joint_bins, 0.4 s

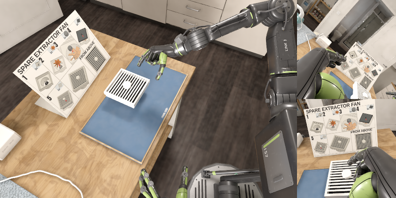R joints -14 123 14 111 83 -28 103, 540 -318 243, 42 56 -72, 80 -60 0, 58, tips 15 -3 124, 15 97 125, 7 43 74, -10 40 66, -21 39 59. L joints 36 35 -10 136 52 -62 99, 449 86 299, 23 -97 -12, -97 -22 -6, 96, tips 15 12 123, 21 -106 124, 4 -106 125, -13 -107 122, -28 -104 102. Torso joints 382. Camera 474 245 926, 6 -53 -85, -99 -11 0

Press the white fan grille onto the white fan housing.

done
